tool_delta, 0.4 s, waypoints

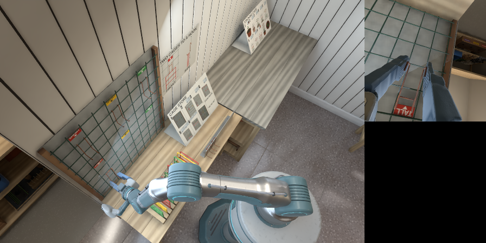R -322 1199 328, -69 53 48, -57 0 -82, 38. Base. Camera 1467, 2 87 50, 100 -2 0

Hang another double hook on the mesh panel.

R474502535500504500490
